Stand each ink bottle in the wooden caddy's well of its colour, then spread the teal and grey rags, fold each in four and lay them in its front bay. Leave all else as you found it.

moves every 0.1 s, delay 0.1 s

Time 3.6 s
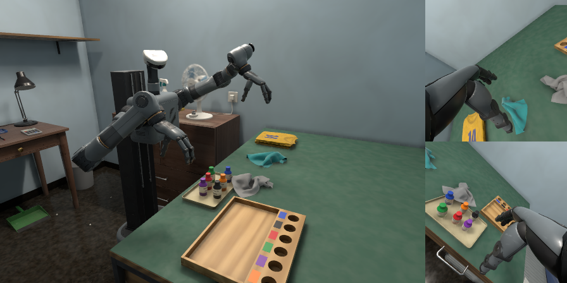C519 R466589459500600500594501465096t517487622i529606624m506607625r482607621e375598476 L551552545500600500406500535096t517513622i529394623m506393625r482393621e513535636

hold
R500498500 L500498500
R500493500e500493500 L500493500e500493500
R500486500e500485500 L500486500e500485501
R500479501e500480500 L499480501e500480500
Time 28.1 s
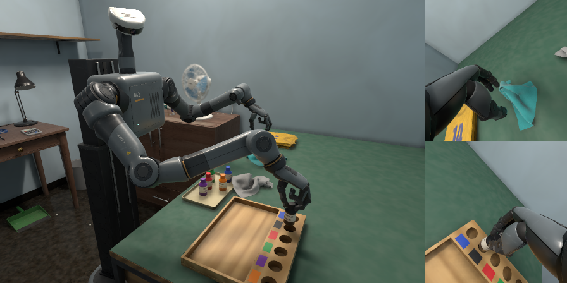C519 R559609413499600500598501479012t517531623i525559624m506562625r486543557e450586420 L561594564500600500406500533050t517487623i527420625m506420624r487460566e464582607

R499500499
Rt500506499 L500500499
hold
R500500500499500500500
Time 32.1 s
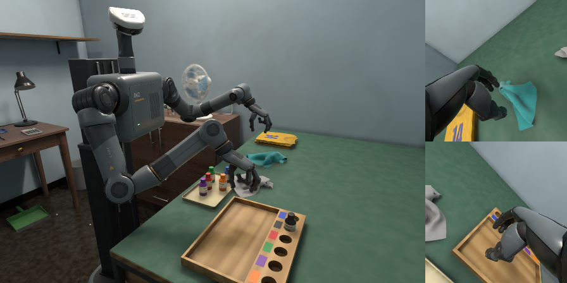C519 R520609444502600497595497468050t517513624i527580625m506580625r487540567e420606431 L561594564500600500406500533050t517487623i527420625m506420624r487460566e464582607

R461502533501503501500
R461502533501503502500e478507511
R460501533501503502500e480505510
R460501533501503501500e479505511
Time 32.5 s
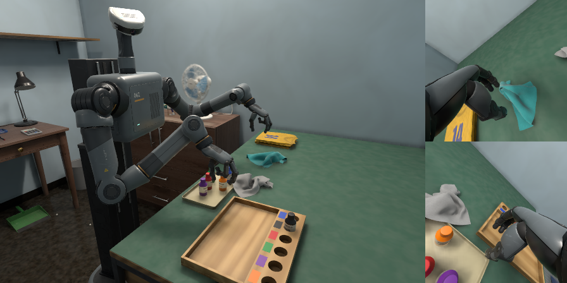C519 R504609458501600498593498463050t517513624i527580625m506580625r487540567e410609435 L561594564500600500406500533050t517487623i527420625m506420624r487460566e464582607

R462501532501503501500e480504512
R469501526501503501500e485502510
R479501519501502501500 L500499501
R489501510
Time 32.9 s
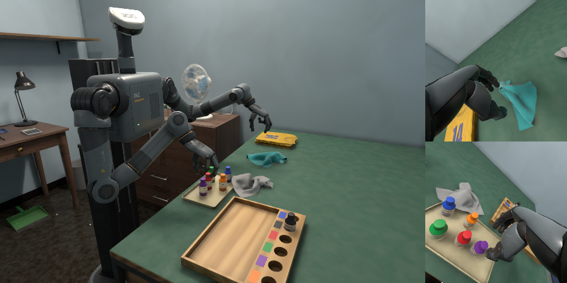C519 R489609470501600499591499459050t517513624i527580625m506580625r487540567e403610439 L561594564500600500406500533050t517487623i527420625m506420624r487460566e464582607

hold
hold
hold
R502505501t500506500i499494500m500494500 L500500500
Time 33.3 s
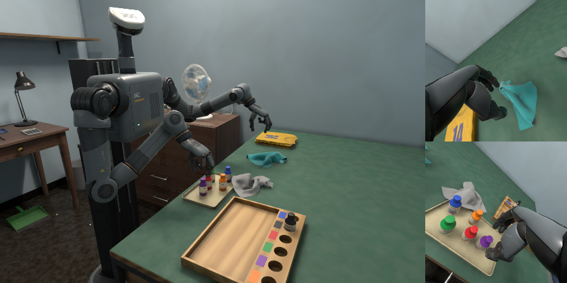C519 R487609472500600500591500459050t517513624i527580625m506580625r487540567e403610440 L561594564500600500406500533050t517487623i527420625m506420624r487460566e464582607

R503511502t500512500i499489500m500489500
R504515502t500512500i499488500m500488500
R503517502t500511500i499487500m500488500
R502515501t500510500i499494500m500495500
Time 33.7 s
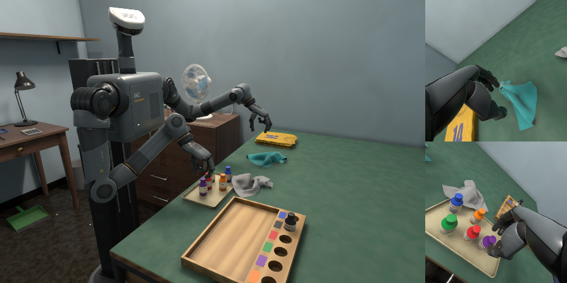C519 R489614473500600500591500459028t517524624i525569625m506569625r487540567e401610439 L561594564500600500406500533050t517487623i527420625m506420624r487460566e464582607

R500511500t500504500i499494500m500495500
R500507500t500504500m500496500
Rt500502499i500497499m500497499
Rt501507498i500496499m500497499r500500498
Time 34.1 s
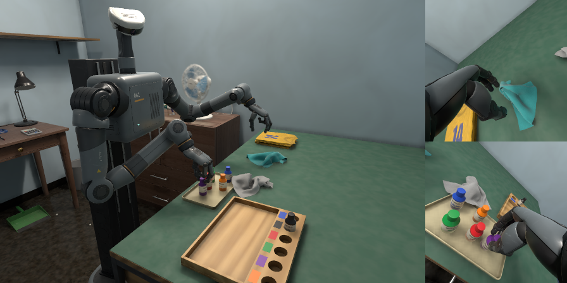C519 R489618473500600500591500459015t517530624i525561625m506563625r487540567e399610439 L561594564500600500406500533050t517487623i527420625m506420624r487460566e464582607

Rt501510497i500496499m500496498r500500497
Ri500497499
Rt501509498i500496499m500494498r500500497
Rt500507498i500497499r500500497
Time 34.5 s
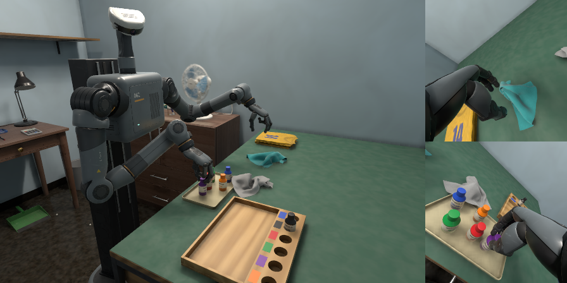C519 R489618473500600500591500459012t517533623i525559624m506563625r487540564e399610438 L561594564500600500406500533050t517487623i527420625m506420624r487460566e464582607

Rt500505498i500498499m500495498r500500497 L500500499
Rr500500497
Ri500499500r500500497
R499498499t500506499
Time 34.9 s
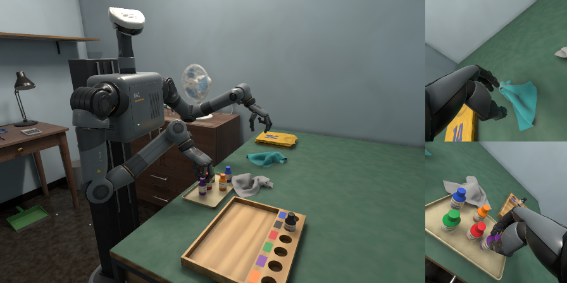C519 R489618473500600500591500459012t517532623i525558624m506563624r487540560e399610438 L561594564500600500406500533050t517487623i527420625m506420624r487460566e464582607

R499491499
R500483500r500501499
R502474498
R504470494
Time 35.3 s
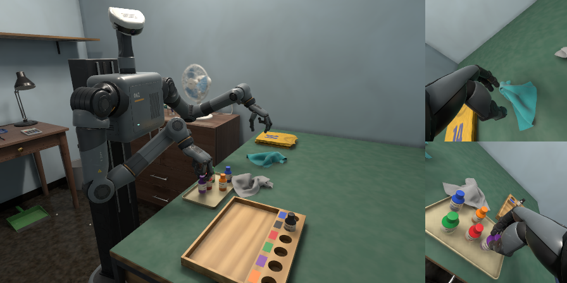C519 R489613473500600500591500459012t517532623i525559624m506563624r487541558e403610440 L561594564500600500406500533050t517487623i527420625m506420624r487460566e464582607

R509476482r500501499e517499498
R514487468e512498490
R518495457e506498486
R521499453e504497485
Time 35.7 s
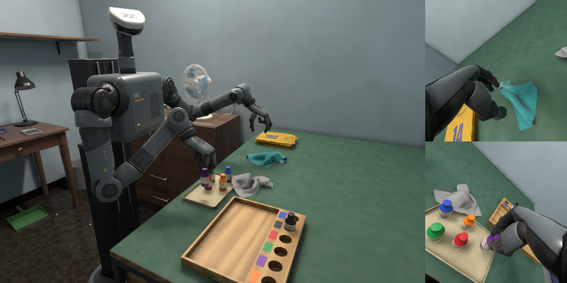C519 R494605463500600500591500459012t517532623i525559624m506563624r487542557e408610437 L561594564500600500406500533050t517487623i527420625m506420624r487460566e464582607

R522500452t500508498i500497499m500495498r500501500e505496485
R522500452t500509497m500494498e506495485
R522500452r500501499e508495484
R521500451500501500500e509494484
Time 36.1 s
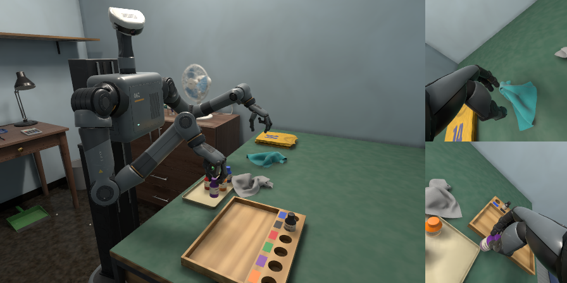C519 R503605442500600500591500459012t517532623i525558624m506563625r486543557e411608431 L561594564500600500406500533050t517487623i527420625m506420624r487460566e464582607

R521500451
R522500452
R522500452
R522500452
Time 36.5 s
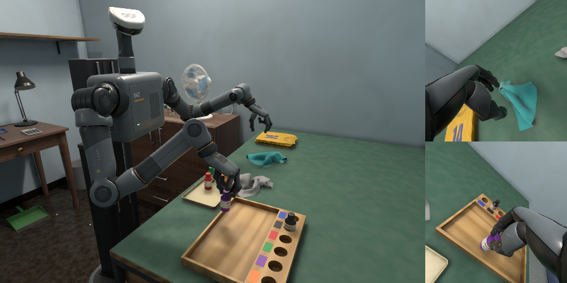C519 R512605421499600500591501459012t517532623i525558624m506563625r486543556e416605424 L561594564500600500406500533050t517487623i527420625m506420624r487460566e464582607

R522501452 L500500501
R522501452
R522500452500500499500
R522500452
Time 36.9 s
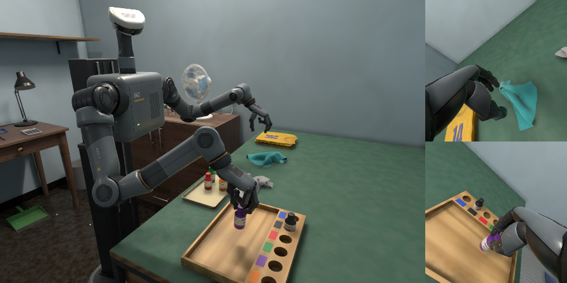C519 R522606400499600500591501459011t517532623i525558624m506563625r486543556e424599416 L561594564500600500406500533050t517487623i527420625m506420624r487460566e464582607

R522501455
R522502458
R522504468
R522506478
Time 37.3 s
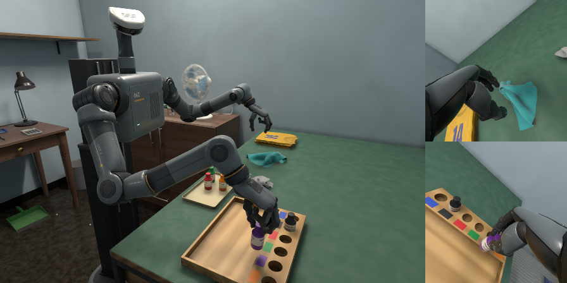C519 R532607380499600501591501459011t517532623i525558624m506563625r486543556e432592410 L561594564500600500406500533050t517487623i527420625m506420624r487460566e464582607

R518507487
R513505493
R507503497
Rt500506499
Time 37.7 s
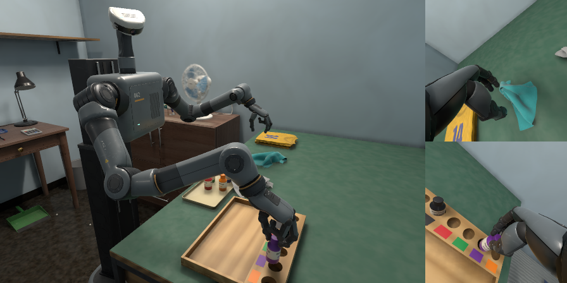C519 R539609375500600501591501459011t517532623i525558624m506563625r486543556e436589409 L561594564500600500406500533050t517487623i527420625m506420624r487460566e464582607

R499500500t500505499i500498499m500495498 L500499499
hold
Rr500500501 L500500500
R500500500i500499500
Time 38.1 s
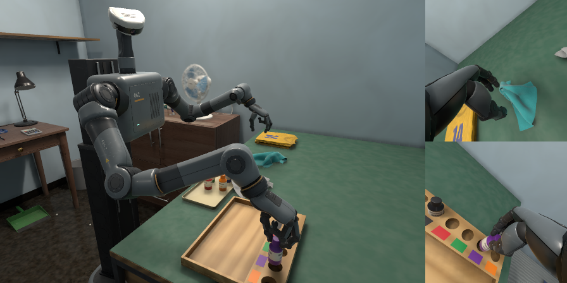C519 R539609375500600500591500459012t517532623i524558624m506563625r486543556e436589409 L561594564500600500406500533050t517487623i527420625m506420624r487460566e464582607

hold
hold
hold
R501500501
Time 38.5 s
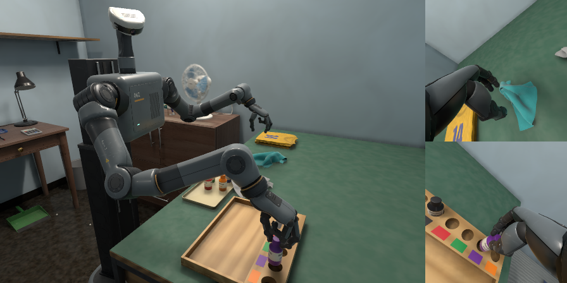C519 R539609375500600500591500459012t517532623i525558624m506563625r486543557e436589409 L561594564500600500406500533050t517487623i527420625m506420624r487460566e464582607

hold
hold
hold
R500501500
R501502500
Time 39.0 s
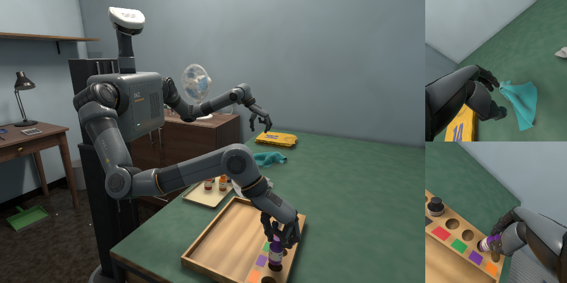C519 R539610375500600500591500459012t517532623i525558624m506563625r486543557e436589410 L561594564500600500406500533050t517487623i527420625m506420624r487460566e464582607

R501505500
R502507500
R502509500
R502510500 L499500500
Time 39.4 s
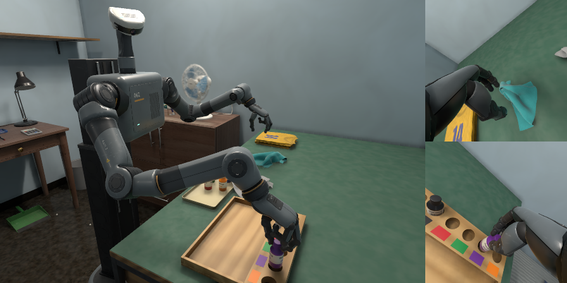C519 R540612375500600500591500459012t517532623i525558624m506563625r486543557e436590410 L561594564500600500406500533050t517487623i527420625m506420624r487460566e464582607

R500512500
R499512500 L500500500
R499510500
R500507500
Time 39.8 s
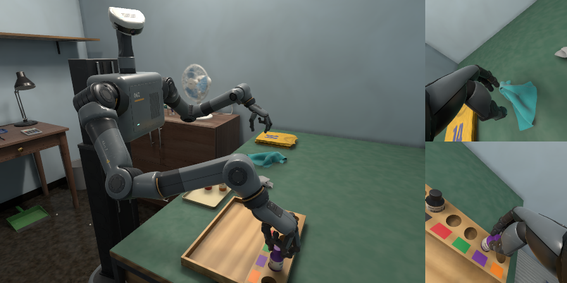C519 R540618375500600500591500459012t517532623i525558624m506563625r486543557e436591411 L561594564500600500406500533050t517487623i527420625m506420624r487460566e464582607

hold
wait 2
R500500500
R499500499t500504499m500496499
R499501499t500501500i500499500m500499500
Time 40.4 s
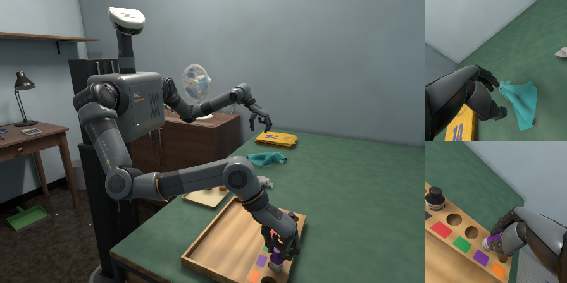C519 R540618375500600500591500459012t517532623i524558624m506563625r486543557e435591411 L561594564500600500406500533050t517487623i527420625m506420624r487460566e464582607

R500502500t500499500i500501500m500501500
R500502500t500499500i500502500m500501500
R500500500t500498500i500503500m500502500
R500495499t500498500i500503500m500503500
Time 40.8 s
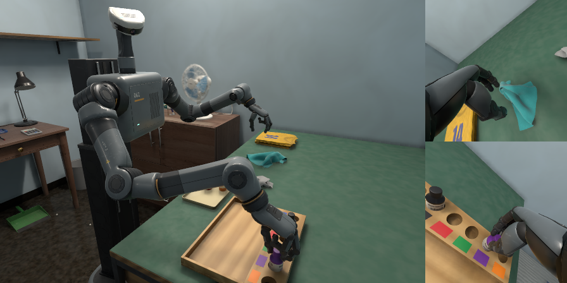C519 R540619375500600500591500459015t517530624i525559624m506564625r486543557e435591411 L561594564500600500406500533050t517487623i527420625m506420624r487460566e464582607

R500488500t500494500i501508500m500506500r500499501
R499479502t500490500i501513501m500510500r500499505
R498475506t500486500i502517501m500514500r500498507
R494482521m500510500r500498507
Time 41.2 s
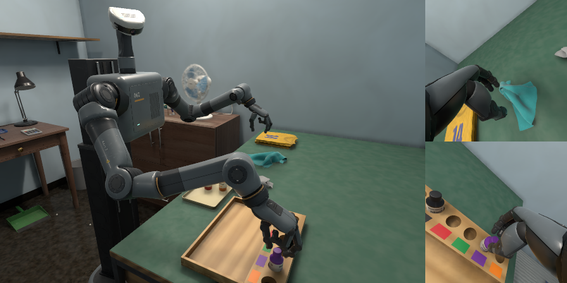C519 R540612376500600500591500459032t516522624i526570625m506572625r487542560e436590410 L561594564500600500406500533050t517487623i527420625m506420624r487460566e464582607

R490492538
R487498547r500500503 L499500501
R485499550
R484501552i500501500r500500501
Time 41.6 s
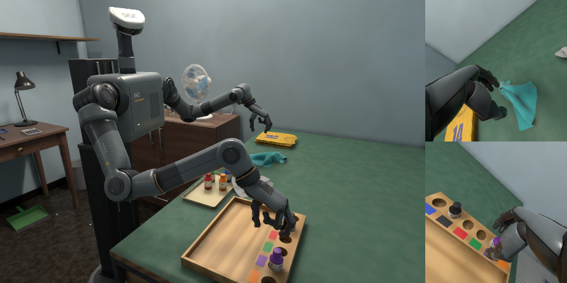C519 R535608392500600500591500459049t516514624i526579625m506580625r487540566e431596416 L561594564500600500406500533050t517487623i527420625m506420624r487460566e463582607

R485502552
R485502552 L501500499
R484501552e490511516
R484501552 L500499500
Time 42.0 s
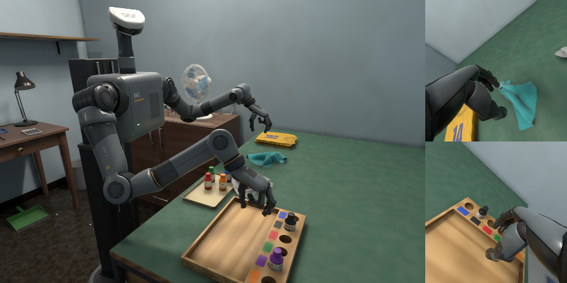C519 R528609414500600500591500458050t516513624i527580625m506580625r487540567e426602424 L561594564500600500406500533050t517487623i527420625m506420624r487460566e464582607

R485501552
R485501551e494507516
R485500551e496502504
R485501551e498501504
